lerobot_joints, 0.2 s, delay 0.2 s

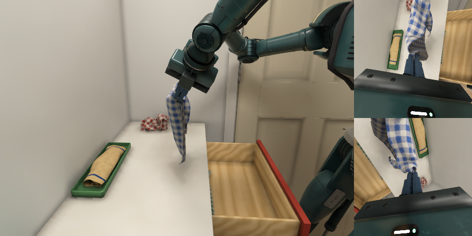R joints 73 35 -63 106 52 -95 -29, 547 -143 1074, 53 0 -85, 85 -3 53, 2. L joints 129 20 -147 99 -16 13 97, 547 44 1061, 36 -55 -75, -90 0 -44, 2. Torso joints 447. Base. Camera 481 665 1208, 11 -94 -32, -99 -11 0
{"right_j1.pos": 72.7, "right_j2.pos": 35.2, "right_j3.pos": -62.9, "right_j4.pos": 106.1, "right_j5.pos": 51.6, "right_j6.pos": -95.0, "right_j7.pos": -28.5, "right_grip.pos": 2, "left_j1.pos": 128.6, "left_j2.pos": 19.6, "left_j3.pos": -146.7, "left_j4.pos": 98.9, "left_j5.pos": -16.3, "left_j6.pos": 12.7, "left_j7.pos": 96.9, "left_grip.pos": 2, "t1.pos": 447.1, "forward.pos": 0.0, "left.pos": 0.0, "turn_left.pos": 0.0}

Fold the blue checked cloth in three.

{"right_j1.pos": 72.8, "right_j2.pos": 34.7, "right_j3.pos": -63.3, "right_j4.pos": 106.0, "right_j5.pos": 51.3, "right_j6.pos": -95.1, "right_j7.pos": -28.8, "right_grip.pos": 0, "left_j1.pos": 132.9, "left_j2.pos": 17.1, "left_j3.pos": -146.8, "left_j4.pos": 102.1, "left_j5.pos": -61.9, "left_j6.pos": 17.1, "left_j7.pos": 144.8, "left_grip.pos": 0, "t1.pos": 447.3, "forward.pos": 0.1, "left.pos": 0.0, "turn_left.pos": 0.0}
